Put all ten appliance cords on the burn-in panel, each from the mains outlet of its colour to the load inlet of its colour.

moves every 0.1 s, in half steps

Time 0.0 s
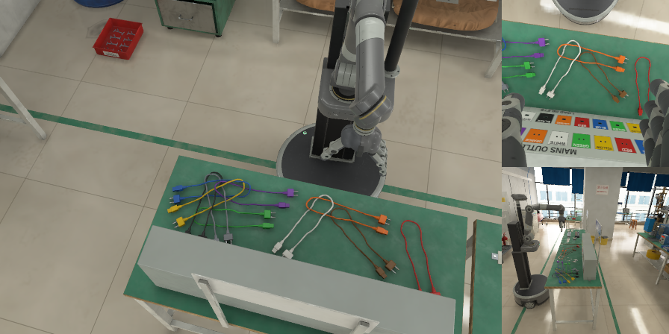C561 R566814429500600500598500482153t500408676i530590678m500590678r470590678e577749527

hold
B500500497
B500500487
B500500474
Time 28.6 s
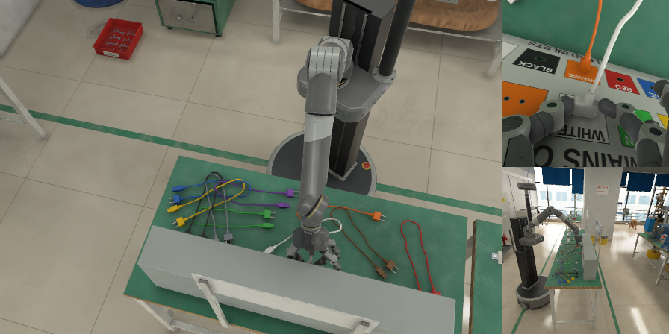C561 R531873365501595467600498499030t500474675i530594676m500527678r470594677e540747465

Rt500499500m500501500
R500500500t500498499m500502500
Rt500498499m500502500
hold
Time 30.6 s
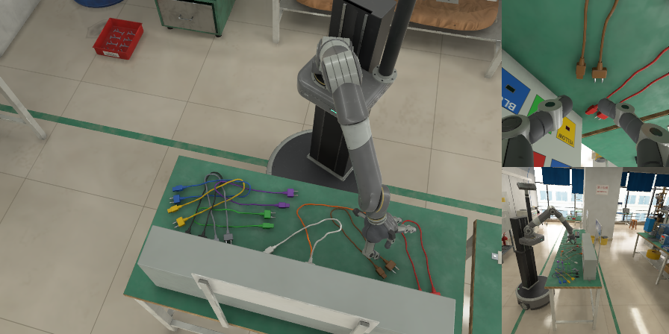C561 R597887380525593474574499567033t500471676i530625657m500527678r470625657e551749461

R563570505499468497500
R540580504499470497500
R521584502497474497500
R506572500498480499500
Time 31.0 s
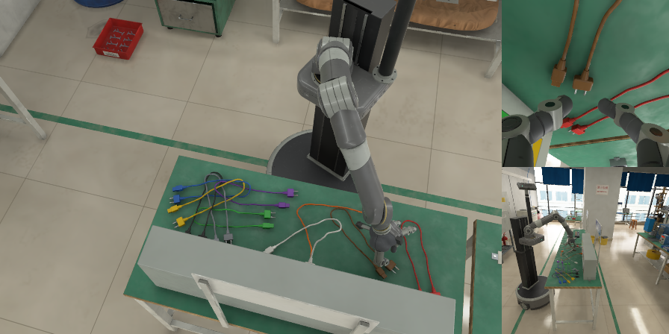C561 R605905381531593480558499581033t500471676i530625657m500527678r470625657e549764451

R500550500498488499500
R500526500
hold
R498498499500500500500
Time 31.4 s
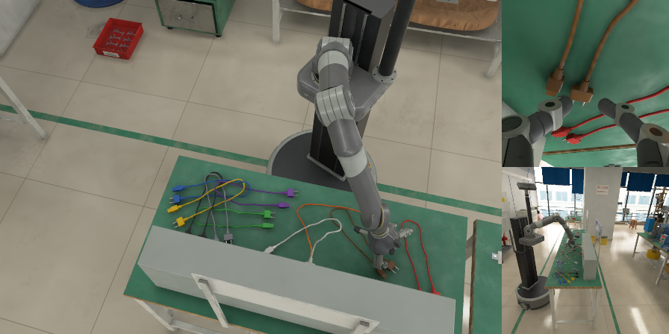C561 R605910381532593480555499583033t500471676i530625657m500527678r470625657e548770448

hold
hold
R507510499
R516520498498498499500
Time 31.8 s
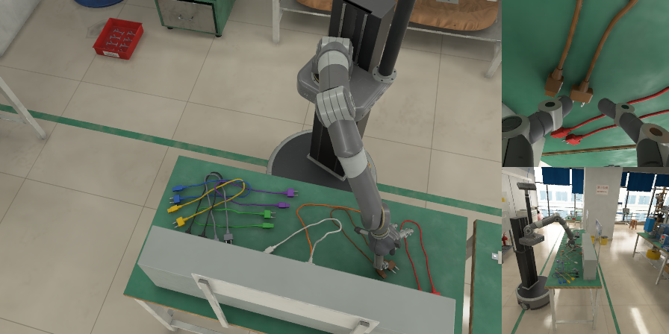C561 R606911381532593480555499584033t500471676i530625657m500527678r470625657e548771447

R517524496
R510522496t500497500m500503500
R502516496
R497512497t500496500m500504500
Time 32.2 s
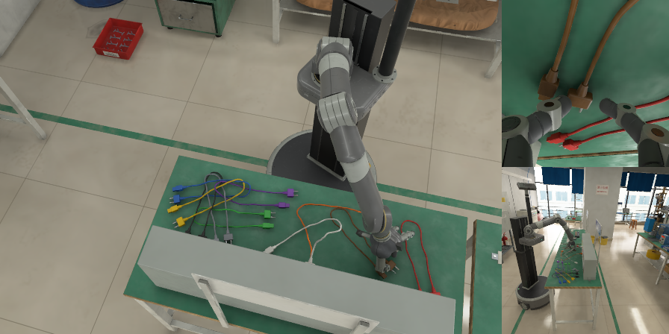C561 R608915379532592480554499584036t500470675i530625657m500529678r470625657e549775445

R496510498t500496500
R496514498t500495501m500502500
R498514499t500495501
R500512500
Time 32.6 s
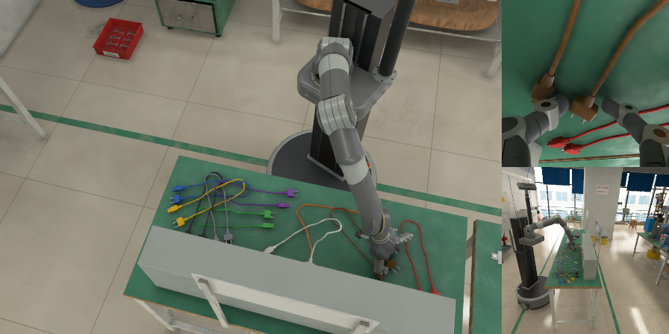C561 R607918379532593480554499584043t500465676i530625657m500532678r470625657e549777445

R500504500t500499500
hold
hold
R505502504
R508502506t500504500m500496500
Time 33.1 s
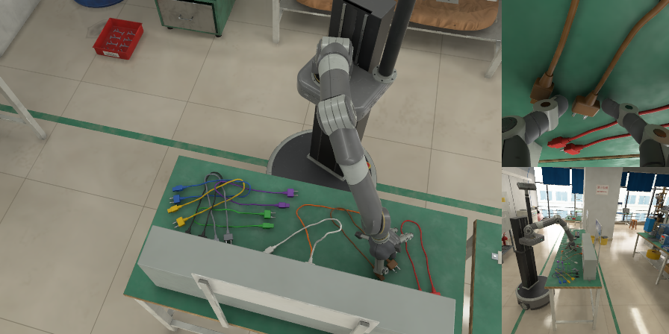C561 R607918379532592479554500584044t500465676i530625657m500532678r470625657e549777444

R507502503m500495500
Rt500505500m500495500
Rt500505500m500495500
Rt500505500m500499500
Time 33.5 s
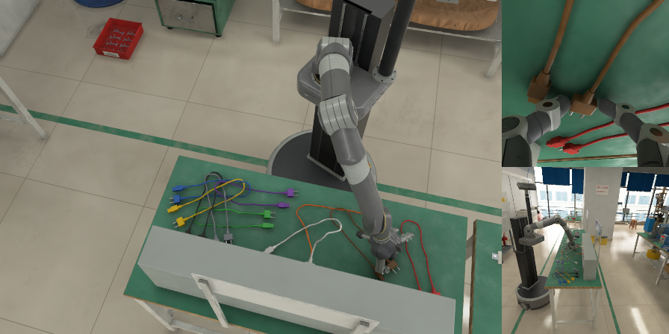C561 R608918379532592479555500584035t500469676i530625657m500527679r470625657e550777444

Rt500507498i500499501m500489497r500499501
Rt500521492i500496503m500468486r500494505
Rt500533485i500493506m500451472r500493506
R501498503t500536483i500493506m500447468r500492506
R501484503t500534485i500492506m500450471r500492506
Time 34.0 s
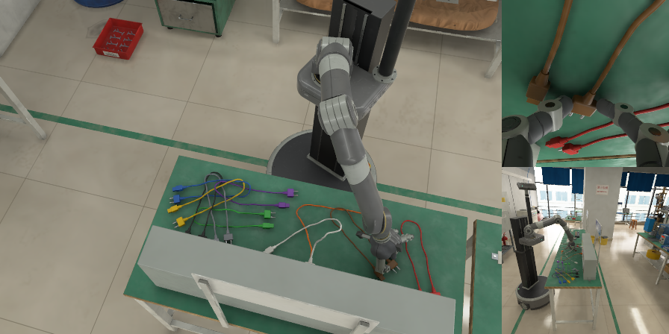C561 R608918380532593480554500584030t500472675i530619662m500525677r470618662e550777444

R502466501t500528488i500492506m500456477r500492506
R511448505500494500500t500517494i500492506m500464482r500492505
R525434508500488500500t500510498i500492505m500470486r500492505
R541426515500486500500t500508499i500492505m500473488r500492505e513454521
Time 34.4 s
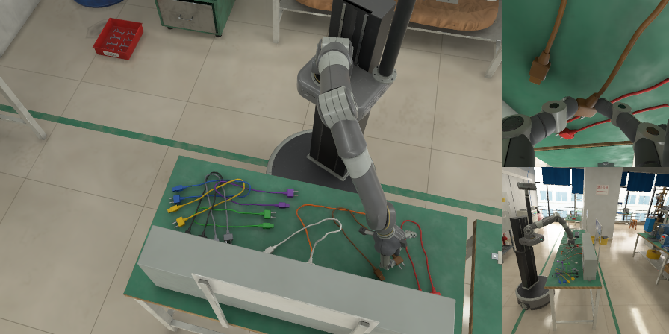C561 R611907381533592481551500586022t500478673i530609669m500523678r470608669e549770448

R558426522502482501500t500509498i500495503r500492505e523454523
R574442531502480501500t500513496i500495503m500472487r500492504e532466516
R585462536500482500500t500518493i500496502m500467483r500493504
R589482540500482500500t500521491i500498501m500462479r500494503
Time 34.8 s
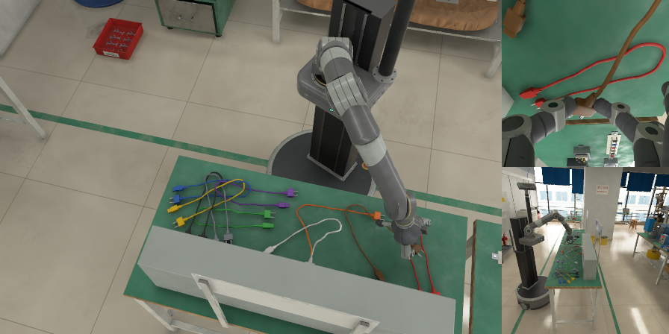C561 R626895387535593486539500592023t500476674i530602674m500521678r470599675e556762451

R592496543500480500500t500524489i500498501m500457475
R589512546500480500500t500519492i500497502m500463480r500496501
R584528547501482498500t500513496i500496502m500470485r500496502
R572548539501482498500t500509498i500498501m500474488r500497501
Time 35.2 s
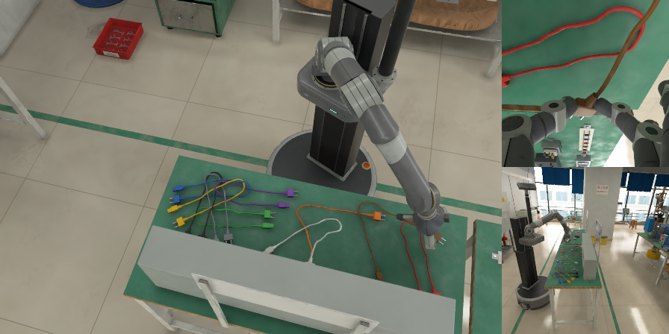C561 R646897398537593491524499597022t500477673i530599675m500522678r470593677e567764450

R558564533500482500500i500500499r500499500
R538568523500486500500t500513496i500501499m500471486r500501499
R522564514498490499500t500517494i500499500m500467483
R509550508t500521492i500497501m500462479r500502499
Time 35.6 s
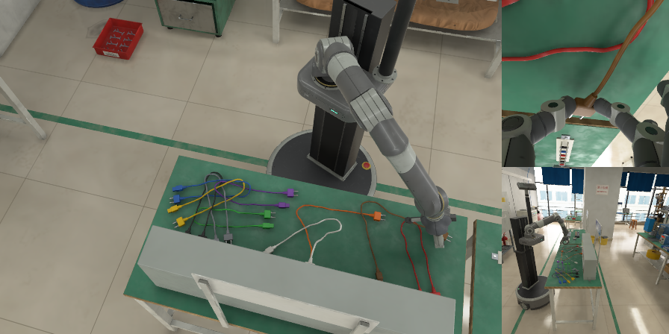C561 R655911403537593496513499599023t500476674i530598675m500521678r470593677e574776446

R503534503t500524489m500457474
R501518503500500500500t500524490i500497501
Rt500518493i500494502m500464480r500496502
R498498499t500512496m500471486
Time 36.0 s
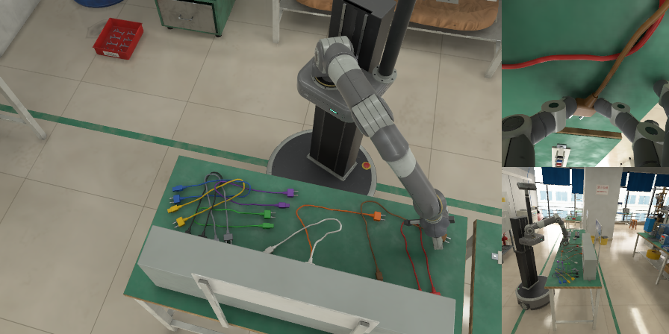C561 R656916404537593495513500599022t500477674i530593677m500522678r470593677e575779445

Rt500510497i500498501m500474487r500498501
Ri500501500r500502499
hold
Rt500506498m500487494r500501500
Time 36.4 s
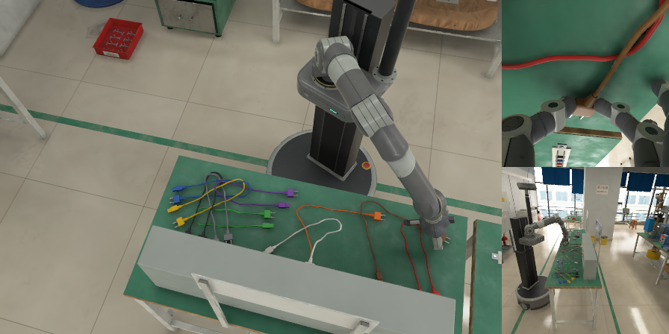C561 R656916403537593495513500599023t500476674i530592677m500521678r470592677e575779445

Rt500501500i500499500m500501500r500498501
Rt500499500m500502500
Rt500497500m500503500
Rt500496500m500504500
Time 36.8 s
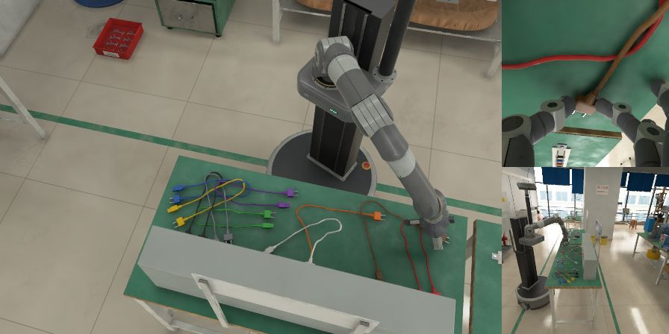C561 R656916403537593495513500599026t500474674i530591677m500524678r470591678e575779445

Rt500498500i500502499m500504500r500502499
Rt500498501i500517492m500504500r500517492
Rt500497501i500521489r500524487
R497484501t500492501m500506500r500523486
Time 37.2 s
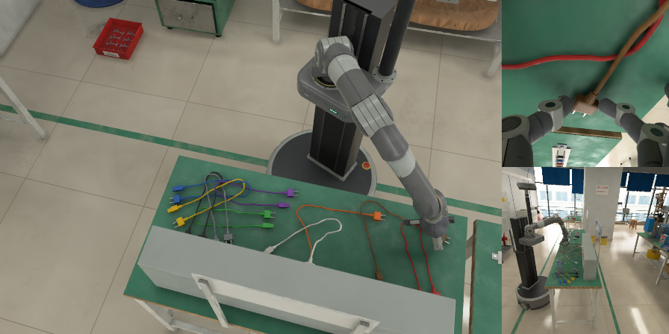C561 R656916403537593495513500599034t500471675i530608669m500528678r470609669e575779445

R492458503i500517488r500516489
R482444486500512500500m500504500r500511491e492452518
R468452454500532500500i500510492r500507494e500458520
R460470426502546501500t500504500i500506495m500495500e507474514
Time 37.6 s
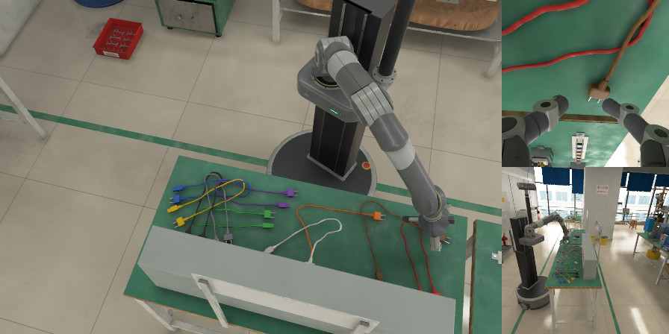C561 R651906397536593489529500596044t500466675i530622659m500533678r470621661e574770448

R457482412502552501500m500495500
R457486406500552500500m500495500
R455488405498552499500t500503500i500499501m500494499
R455490407500552500500t500512497i500494505m500481494r500499500
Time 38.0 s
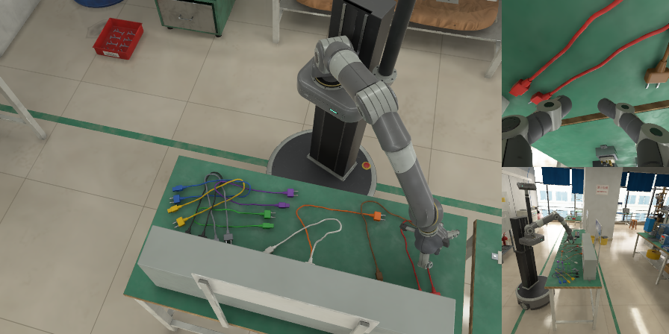C561 R641903375530593477564499577031t500471675i530624657m500525677r470621660e577770449

R457490408499552502500t500503500i500499501m500494499r500503497
R459498411499550502500t500498501i500502499m500506502r500505496
R463514417497548501500
R471532436497540501500
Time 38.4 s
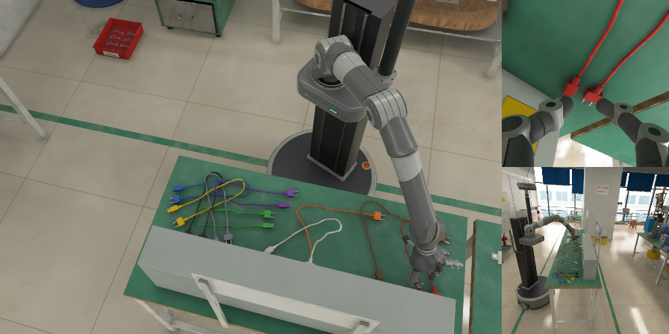C561 R632904356519593468588499548031t500472676i530624657m500525678r470624658e585776448

R484542465499526502500
R495536487499514502500
R498518499
hold
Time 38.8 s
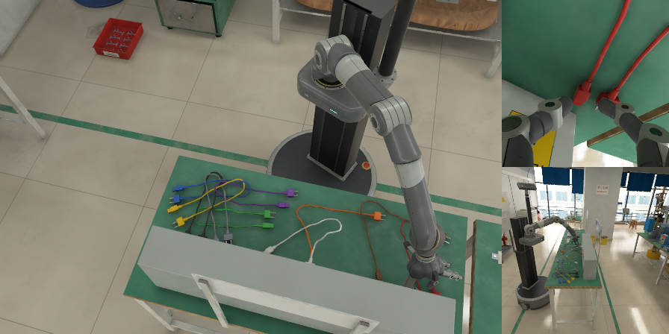C561 R631910353515593466592499539033t500471676i530624658m500527678r470625657e589784447

R499500502498500499500
R500500500
hold
R499504497
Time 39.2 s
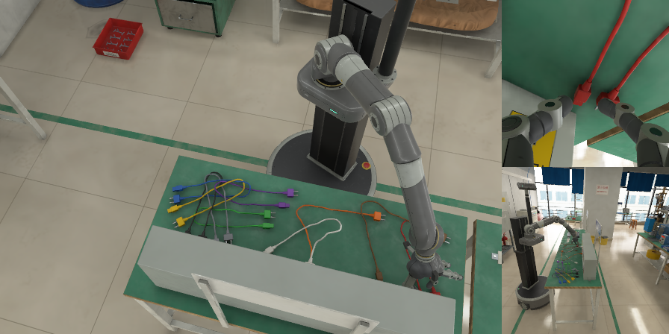C561 R631910353515593466592499539033t500471676i530624658m500527678r470625657e589783447

R497516492
R495526487502500501500
R497528488
R498526490
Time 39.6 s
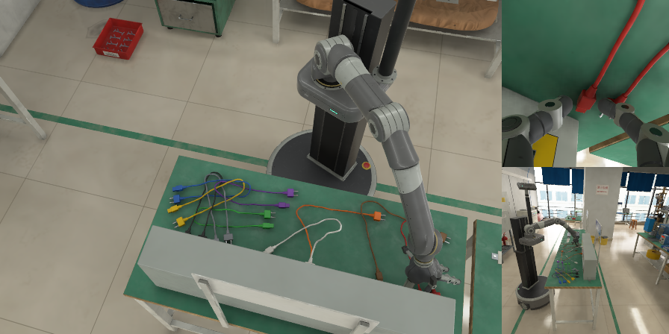C561 R630915350515593467592499539033t500471676i530624658m500527678r470625657e589789445

R499522497
R498516499
hold
hold
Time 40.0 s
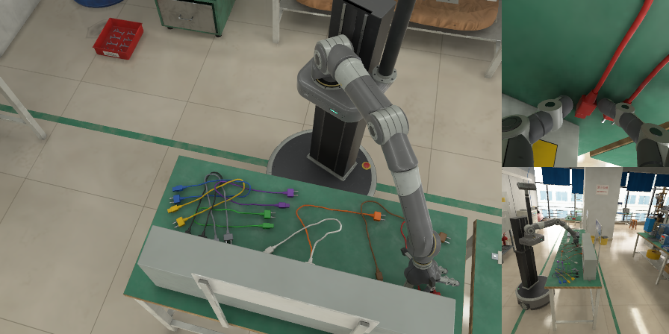C561 R630918350515593466592499539032t500471676i530624658m500527678r470625657e589792444

R504502500
R508502501
R508502501t500504500m500495500
hold
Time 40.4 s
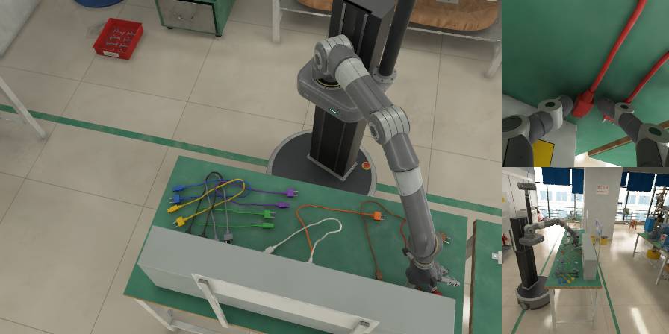C561 R631918350515593466592499539030t500472676i530624658m500525678r470625657e590792445

Rt500505500m500495500
Rt500504500m500495500
Rt500504500m500495500
Rt500505500m500495500
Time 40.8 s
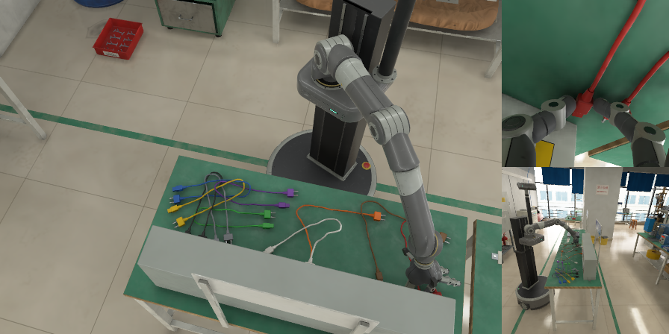C561 R631918350515593466592499539022t500475676i530624658m500520679r470625657e590792445

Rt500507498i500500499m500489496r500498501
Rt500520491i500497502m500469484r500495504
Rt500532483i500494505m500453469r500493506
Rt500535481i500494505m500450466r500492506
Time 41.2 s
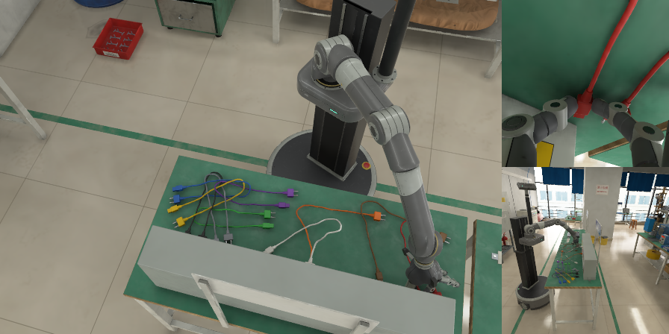C561 R631918350515593466592499539016t500478675i530615665m500517677r470619661e590792445

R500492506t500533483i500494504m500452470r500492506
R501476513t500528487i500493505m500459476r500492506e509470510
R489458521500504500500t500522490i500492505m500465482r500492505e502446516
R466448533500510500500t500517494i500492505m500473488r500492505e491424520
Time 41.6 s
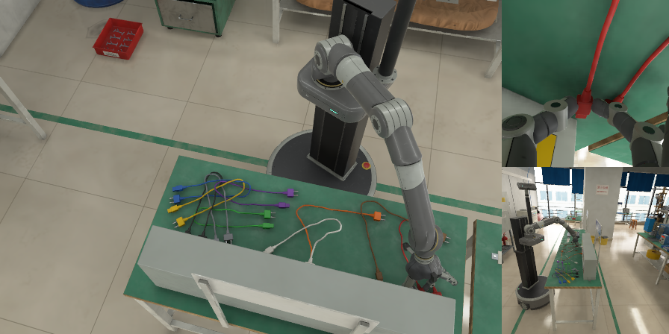C561 R629912354514593466593499537016t500479675i530607671m500517677r470609669e591786447

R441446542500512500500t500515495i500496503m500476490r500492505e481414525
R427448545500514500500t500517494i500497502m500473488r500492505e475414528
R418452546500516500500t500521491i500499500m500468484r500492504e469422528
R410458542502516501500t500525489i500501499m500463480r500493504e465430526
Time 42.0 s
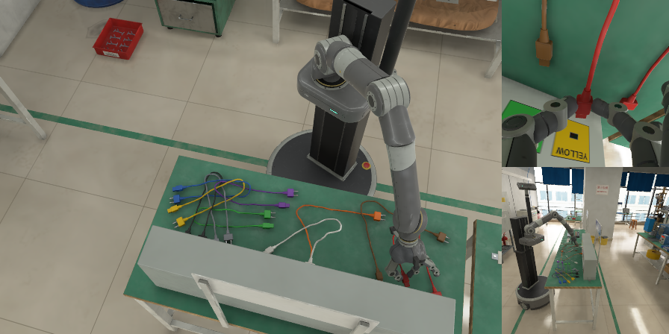C561 R613901363511592464597499526016t500478675i530603673m500517677r470599674e585767453

R405468540502514501500t500528486i500501499m500459476r500494503e462442523
R403476535500516500500t500532484i500498501m500454472
R402482532502516501500t500531484i500496502m500455472
R398484531502516501500t500527487i500496502m500459477r500498501
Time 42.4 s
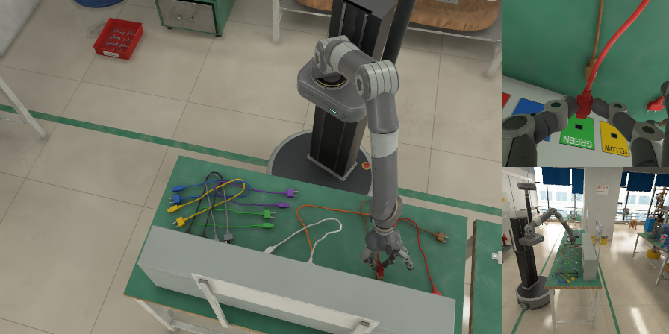C561 R591896371506593463599499514015t500479675i530601674m500517677r470595676e576756457

R396488530500514500500t500522490i500496502m500466482r500497501
R398490531500514500500t500517493i500495502m500473488r500496501
R402498526500516500500t500515494m500476489r500498500
R409516520502514501500r500501500
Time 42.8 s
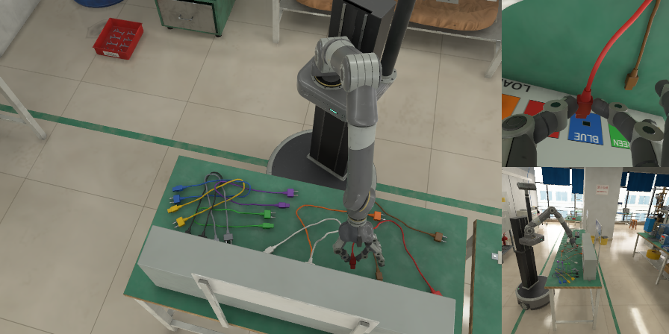C561 R568895377502592462600499503016t500478675i530596676m500517677r470591677e564750460

R427530514502512501500i500498501r500502499
R449538507500508500500
R473530502500504500500
R489514500
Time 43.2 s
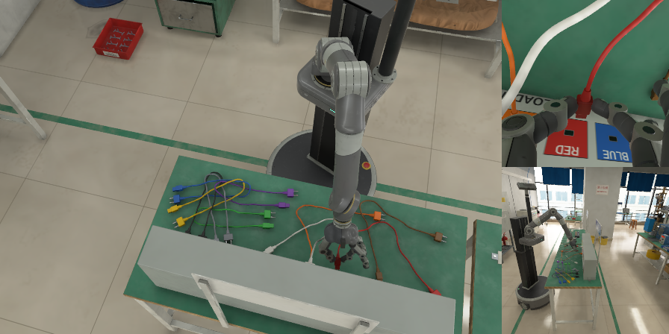C561 R559901378501593462600498498016t500478675i530594677m500517677r470593677e557753457

hold
hold
Ri500500499m500476489r500501500
R497500492500502500500
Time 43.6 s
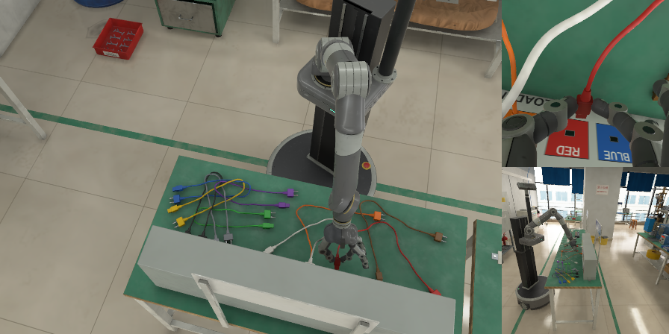C561 R558901378500593462600499498016t500478675i530594677m500517677r470594676e558754457

R490498476501506498500
R488498462501508498500
R485500454502508496500
R486500455502506496500
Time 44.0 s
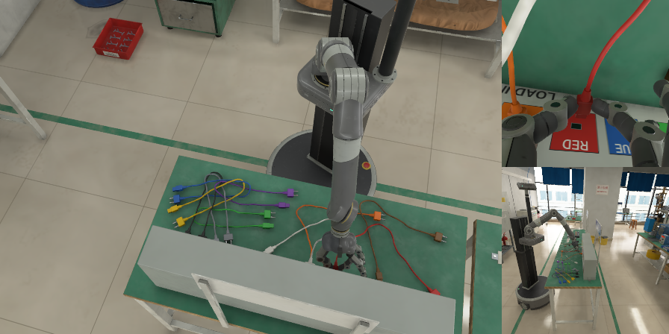C561 R556901369500593463600497492016t500478675i530594676m500517677r470594677e556757454

R488498462
R491498470498502499500
R492500477
R493498480
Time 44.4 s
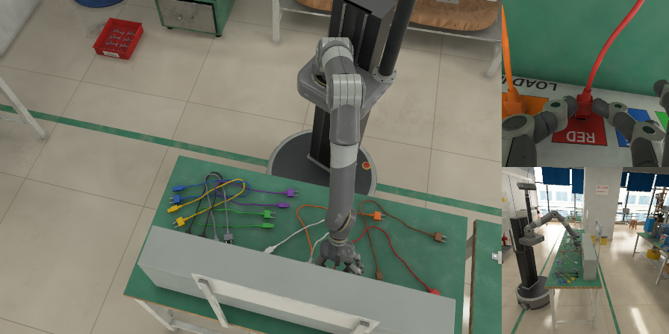C561 R554901363500593463599496490016t500478675i530594676m500517677r470594677e554761452

R494498482
R496500483
R494500482t500519492m500470486r500501500
R493498482t500523490m500465482
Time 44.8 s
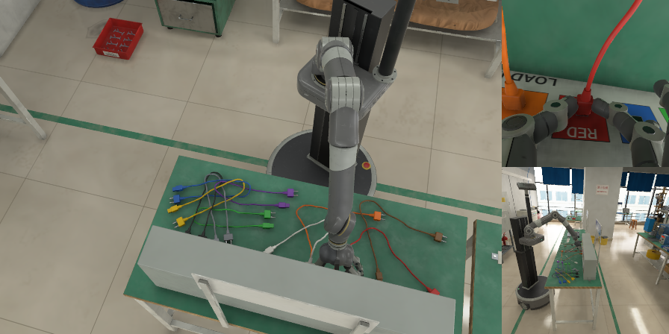C561 R553902360500593463599496491016t500479675i530594676m500517677r470595676e553763451

Rt500526488m500460478
R496498490t500529486m500456474
Rt500532483m500452469
Rt500534482m500450467
R497500492t500533482r500499500
R499498497
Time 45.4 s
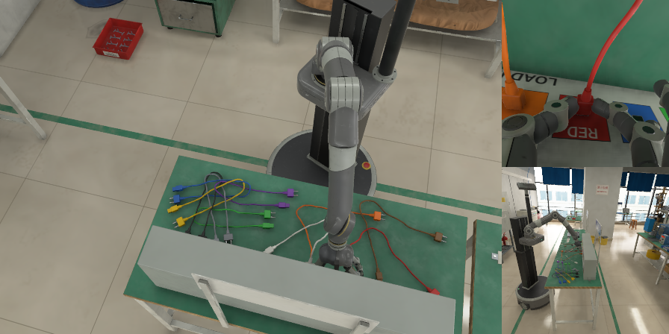C561 R553901360501593463599496491015t500480674i530594676m500517677r470595677e553763451

R500498500t500518493m500472487
R499500502t500500501m500499500r500501500
Rt500499500m500501500
Rt500499500
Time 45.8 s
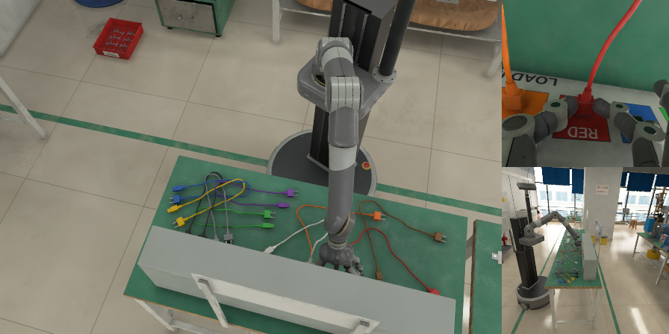C561 R553901360500593463599496491019t500478675i530594676m500520678r470595676e553763451

R502502505499500502500
R507504514500502504500i500502499m500499499r500502499
R510506522500502504500t500500499
R511506524500502506500
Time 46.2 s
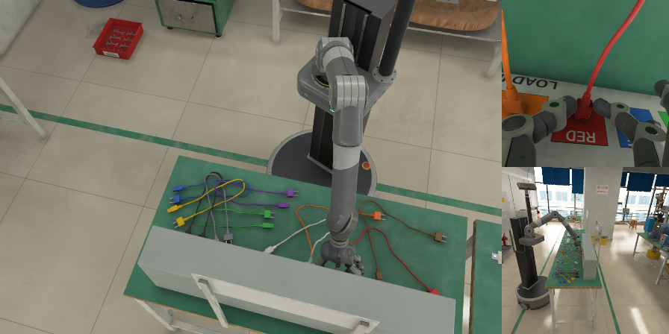C561 R554902363498593463599498490020t500477675i530595675m500520677r470596676e557761452

R507506518500502504500
Ri500510495m500501500r500509495
R499500502t500499501i500519490m500502501r500517490
Ri500517490r500519488
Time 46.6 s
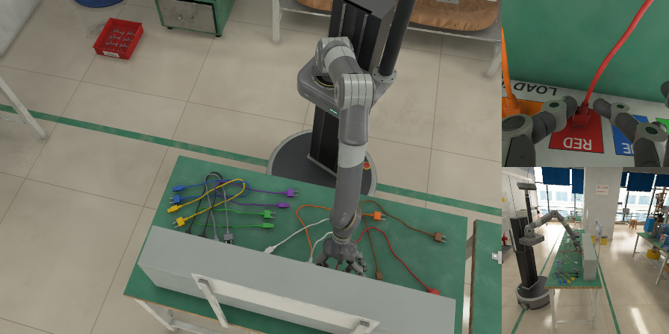C561 R555903365496593463599500489020t500477674i530605671m500520677r470605671e561761452

Rt500501502i500519486m500497501r500520486
R500500500t500503501i500513490
R498500499t500504500m500495500
Rt500505500m500495500
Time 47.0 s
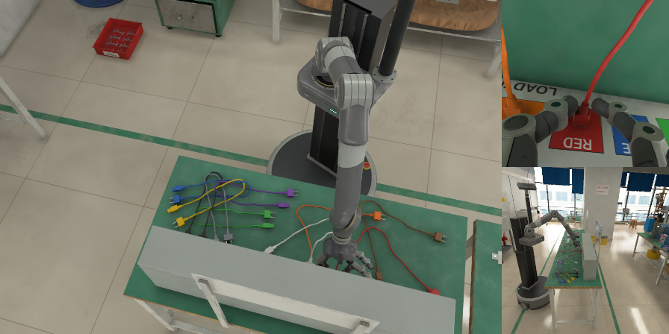C561 R555903365496593463599500489016t500479676i530624657m500518678r470624658e561761452

Rt500505500m500495500
Rt500504500m500495500
Rt500505500m500495500
Rt500501500m500498499
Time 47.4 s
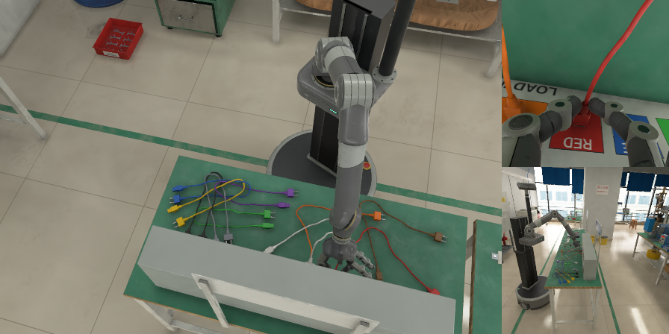C561 R555903365496593463599500489007t500483676i530625657m500514679r470624657e561761452

Rt500513494i500496503m500478489r500497503
Rt500526486i500493506m500460475r500493506
Rt500536478i500493506m500449462
Rt500535479i500492506r500492506
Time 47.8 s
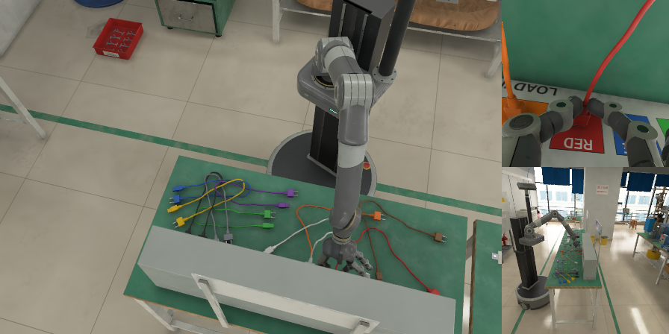C561 R555903365496593463599500489003t500485675i530618663m500511677r470618663e561761452

R501498498i500492506m500450463r500492506
Ri500492506r500492506
R499500493i500492505r500492505
R497500488i500492505r500492505
